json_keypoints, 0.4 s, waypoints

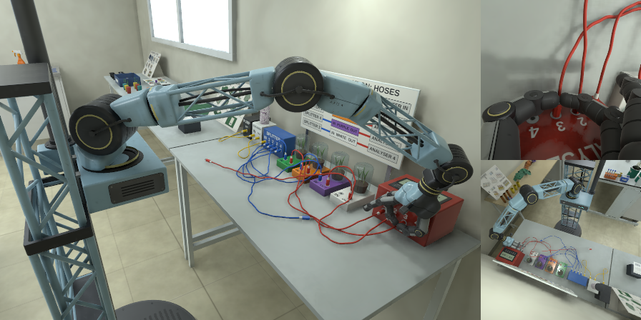R 815 -411 48, 2 34 -94, -7 94 34, 0, tips 0 -14 160, 30 94 176, 0 8 161, -30 95 176. Base. Camera -23 -839 659, 46 78 -43, 86 -51 0
{"arm": {"points": [812.9, -451.6, 160.4, 815.7, -419.9, 44.3, 814.4, -401.2, 51.1], "thumb": [0.0, -14.1, 159.6], "index": [30.3, 94.5, 176.3], "middle": [0.0, 7.5, 161.2], "ring": [-30.3, 94.7, 176.1]}, "base": [0.0, 0.0, 0.000]}

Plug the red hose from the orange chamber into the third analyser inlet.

{"arm": {"points": [812.2, -451.3, 161.2, 815.7, -427.0, 42.4, 813.3, -393.6, 54.5], "thumb": [0.0, -22.0, 158.3], "index": [30.3, 120.3, 160.2], "middle": [0.0, 19.6, 160.2], "ring": [-30.3, 118.8, 161.3]}, "base": [0.2, 0.0, 0.001]}
